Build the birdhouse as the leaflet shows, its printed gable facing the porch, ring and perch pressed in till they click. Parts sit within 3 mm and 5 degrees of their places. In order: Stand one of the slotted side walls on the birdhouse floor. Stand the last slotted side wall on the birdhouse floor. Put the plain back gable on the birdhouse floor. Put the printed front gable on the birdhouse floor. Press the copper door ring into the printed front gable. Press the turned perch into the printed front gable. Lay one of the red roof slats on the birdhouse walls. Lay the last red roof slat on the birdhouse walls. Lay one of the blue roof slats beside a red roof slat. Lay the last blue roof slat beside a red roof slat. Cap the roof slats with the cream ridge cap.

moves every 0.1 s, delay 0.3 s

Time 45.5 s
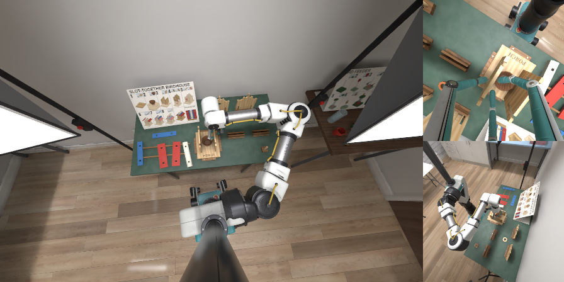C569 R504709340507600498401506489034t500474701i520510699m479510699e589636328

R531487535499477501500
R533495536500475501500m501500500
R533498536500475501500
R533499537500475500500e517509492
R532499537500475500500
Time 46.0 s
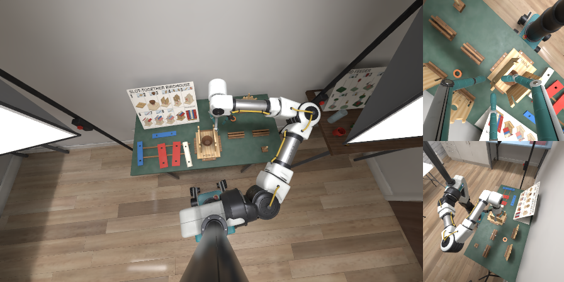C569 R512693350506600499405505468045t500471700i525514700m475514700e595632324

R532499537500475500500
R532499537500475501500
R533499537500476501500
R533499537500476501500
R533499536500476501500
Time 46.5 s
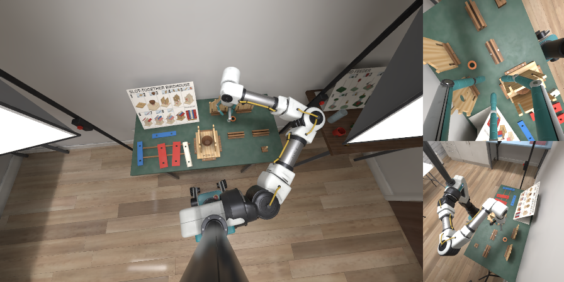C569 R525693365504600499422503437044t500471700i525514700m475514700e601636322

R533499537500475501500e504505498
R532498537501475501500e501503500
R532498537501475501500e499501501
R532498536501475501500
R532499536500475501500
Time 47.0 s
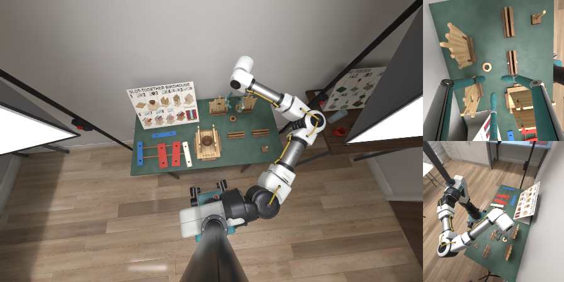C569 R539693381502600499448501415044t500471700i525514700m475514700e603639320

R533499537500475500500
R532499537500476500500
R531500535500477500500
R528503531501479501500
R520509521501484501500
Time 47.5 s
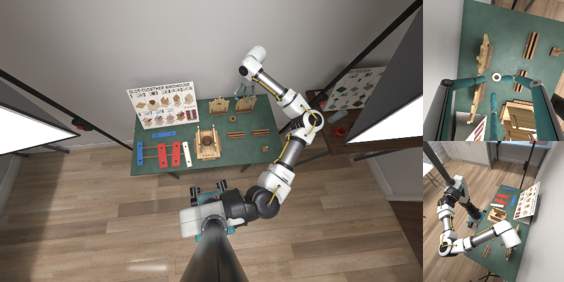C569 R554693398500600499484499401044t500471700i525514700m475514700e600640322

R512515512501490500500
R505513505
hold
hold
hold
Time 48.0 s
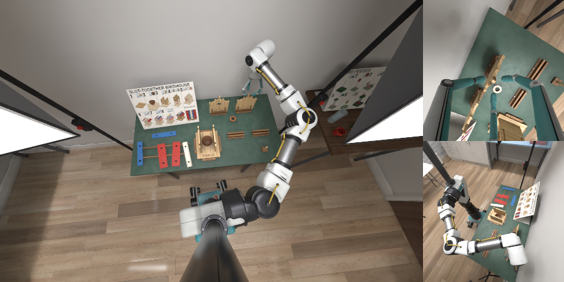C569 R562696408499600499507499400044t500471700i525514700m475514700e597641324

hold
R499508498
R500518498501499500500e503506500
R500527498
R500530499
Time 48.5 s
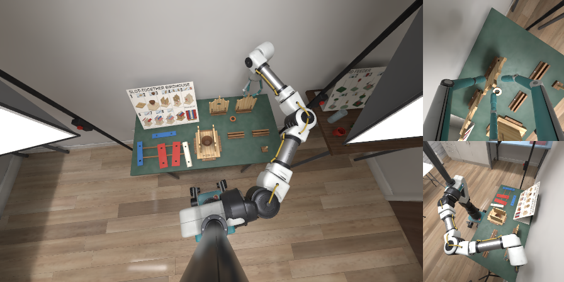C569 R563699409500600499509499400044t500471700i525514700m475514700e597642325

R500527499
R499520499
R499512498
hold
hold
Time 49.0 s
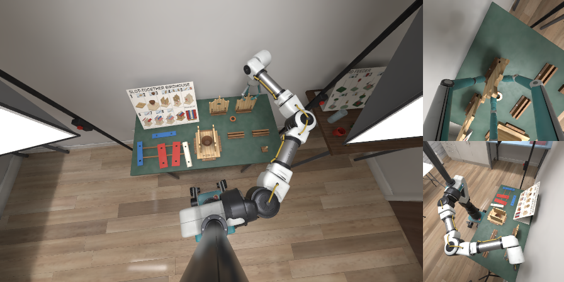C569 R563710409500600500510500400044t500471700i525514700m475514700e599647324

hold
hold
Rt500516500i487493500m513492500
hold
Rt500516499
R499498499500500499500t500515498
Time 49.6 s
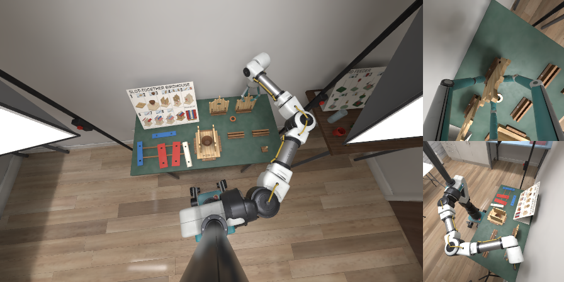C569 R563711409500600500510500400044t500472700i524514700m476514700e599647324

Rt500516497
Rt500519496i498497499m503498499
Rt500521493i497493498m504494498
Rt500524491i496488497m504488497
Rt500524488i495483495m505482495
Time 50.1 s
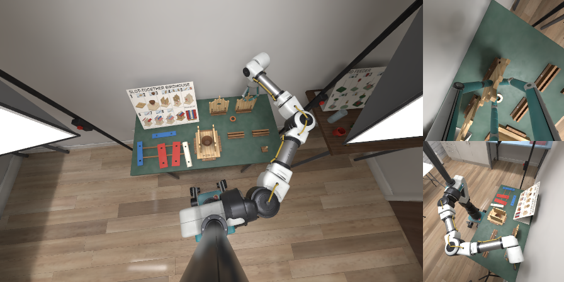C569 R563711409500600500510500400014t500493700i512511701m487511700e599647324

Rt500523489i494477494m505477494
Rt500522489i493474492m507474492
hold
hold
hold
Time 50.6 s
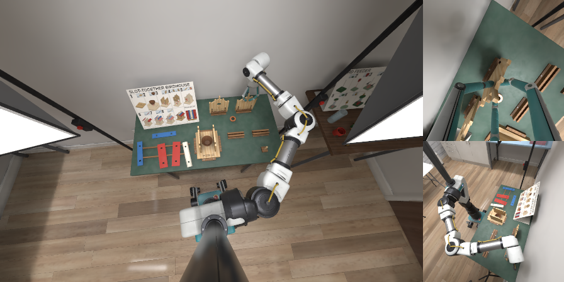C569 R563711409501600500510500400012t500495699i512511700m488511700e599647324

hold
hold
R499498498
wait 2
R499484498
R499468497
R495449495
R490438491e491475503
R481435485e492473500
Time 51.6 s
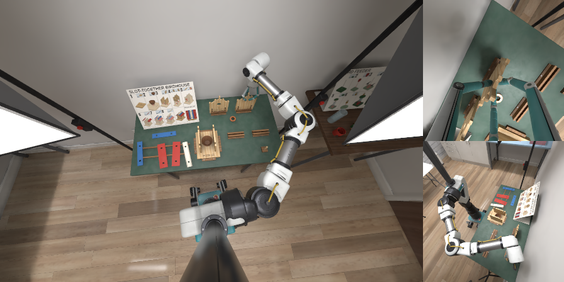C569 R563711409501600500510500400012t500492700i512508699m488508699e599647324

R473438479e492474500
R464446471e495476499
R457455465
R451466460e496475496
R446475458e495478497
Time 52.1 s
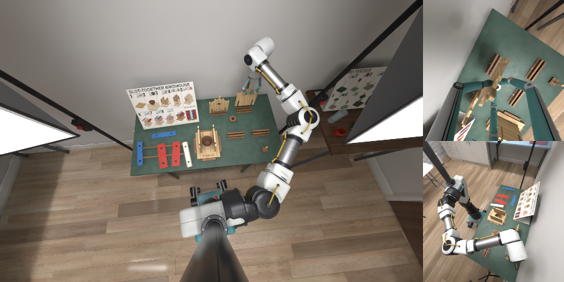C569 R557686404500600500510500400012t500492700i512508699m488508699e597636323

R444483456e495475495
R443490455e493481498
R443495454e492484499
R443497454e488489503
R442498454e485491505
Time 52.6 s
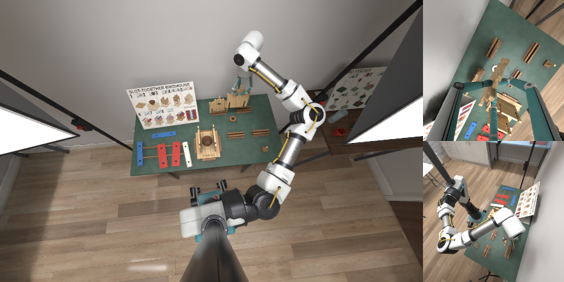C569 R539675390501600501510501400012t500492700i512508699m488508699e595628322

R442498454e482491506
R442499454e479491507
R443499455e476492508
R446499457e474491508
R450499460e474491507
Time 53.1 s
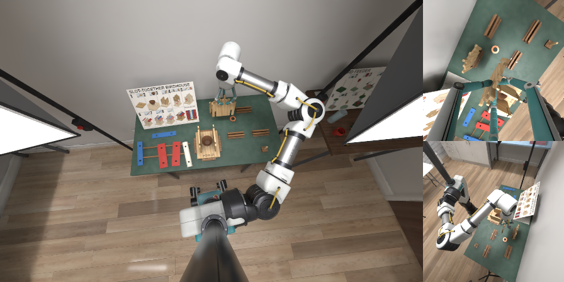C569 R516674373501600501510501400012t500492700i512508699m488508699e590622323

R460501468e479494506
R471504476e486497504
R484504486
R493502493
hold
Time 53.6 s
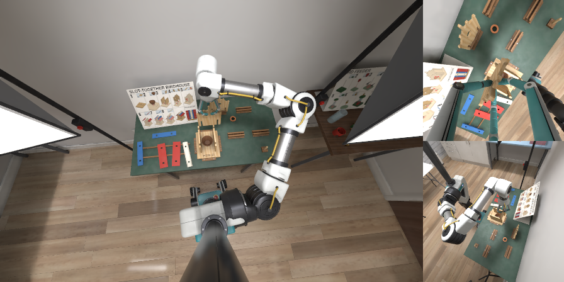C569 R495674356501600500510500400012t500492700i512508699m488508699e580617326

hold
R499505496502500501500
R500513494504500501500
R500523494504500501500
R500529496
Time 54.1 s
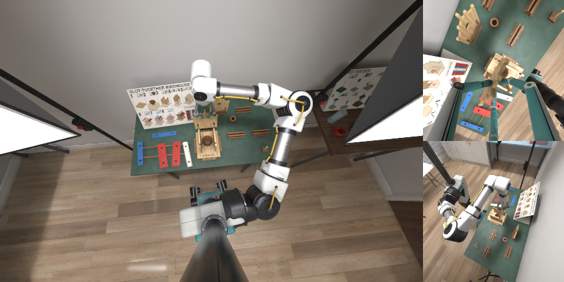C569 R491675353501600500510500400012t500492700i512508699m488508699e578617327

R499533498
R499533499
R499527499e504513503
R499520498501500500500e503509502
R499510498e503503500
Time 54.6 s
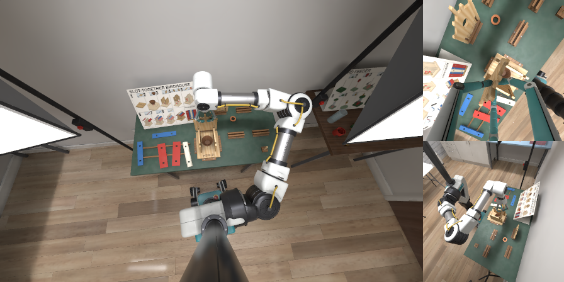C569 R491686352500600504510504401012t500492700i512507699m488508699e580621328

Re502502500
hold
hold
hold
hold
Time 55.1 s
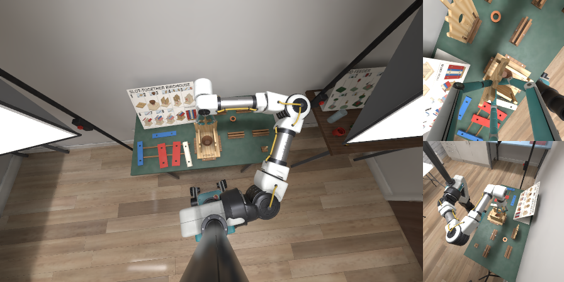C569 R491693353500600505510505401012t500492700i512508699m488508699e581624329

R499499498
R499500499
R499501499
R499501499
R499502498
R499503498
R499505498
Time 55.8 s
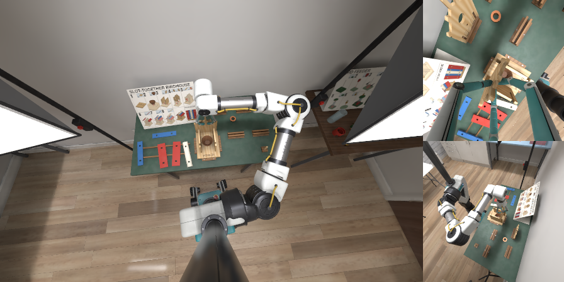C569 R491693353499600505510505401012t500492700i512508699m488508699e581625329

R499505499
R499506499
R499506499
R500506499
R500506499
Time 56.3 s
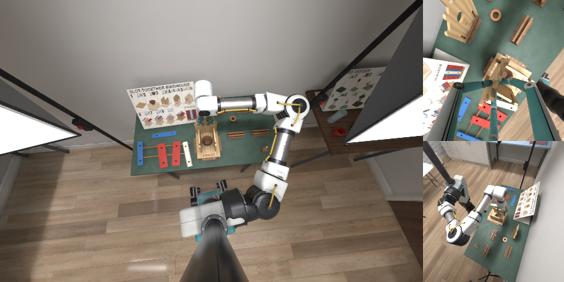C569 R491696352500600504510504401012t500492700i512507699m488508699e581626329

R500506499
R499506498
R499506498
R499506498
R499506499
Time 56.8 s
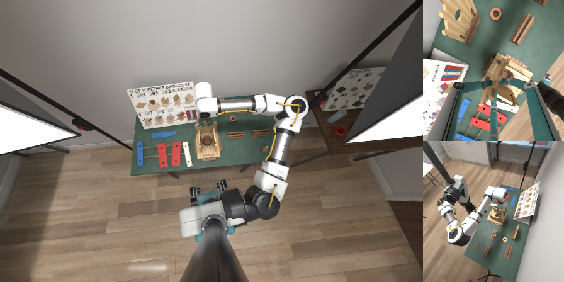C569 R491699353499600505510505401012t500492700i512507699m488508699e581628330

R499506499
R499506499
R499506499
R499506499
R499506498
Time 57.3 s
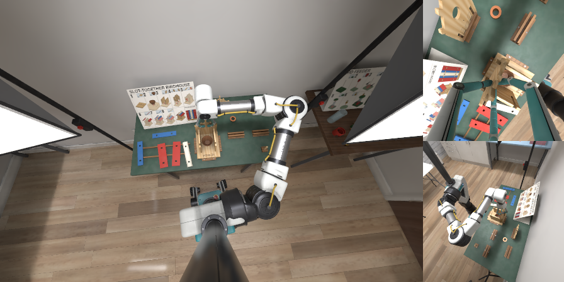C569 R491701353500600505510505401012t500492700i512507699m488508699e581629330

R499505498
R500505499
R500506499
R500506499
R499506499
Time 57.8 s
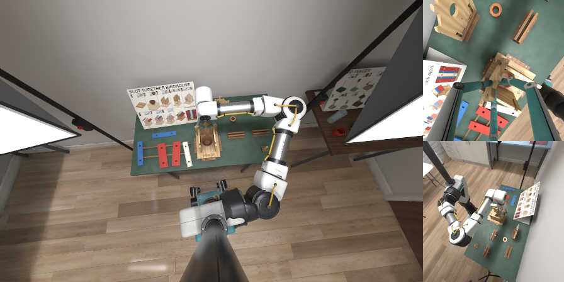C569 R491704352499600504510505401012t500492700i512507699m488508699e581631331

R499506499
R499506499
R499506498
R499505498
Re502499499
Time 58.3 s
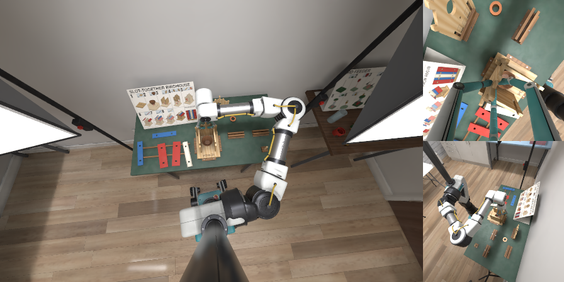C569 R491707353499600504510504401012t500492700i512507699m488508699e581632331

hold
hold
hold
hold
Rt500506498i499500501m500499501
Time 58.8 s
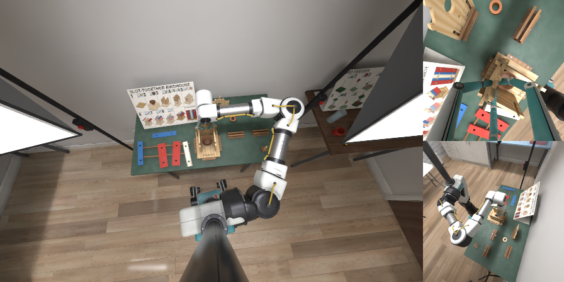C569 R491710354499600505510505401012t500492700i512507699m488507699e581633332

Rt500502499i500500501m500500501
Rt500499500i501500500m499500500
Rt500499500m499499499
Rt500499500i502499499m498499499
R499497499t500498500i503500500m497500500
R499485499t500493499i506502500m494502500
R500470500t500485499i511506500m489506500
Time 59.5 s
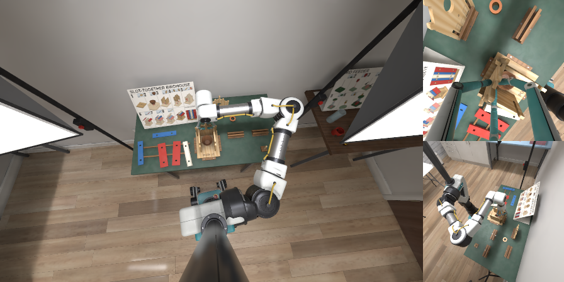C569 R491711354499600504510505401015t500489700i513509699m488509699e581634332

R501453503t500484499i513507500m487507500
R504446509t500490500i508505500m492505500
R511455526499500500500i502501500m498501500e503483494
R518471543i498499500m502499500
R524486557498501499500
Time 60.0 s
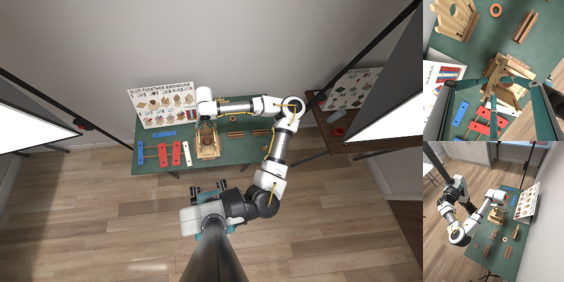C569 R491704354499600505509505401041t500475699i524514699m477514699e581631331

R527494562
R527498564499500499500
R527498563499500499500e492507504
R527498564e487505505
R527500563e482506508
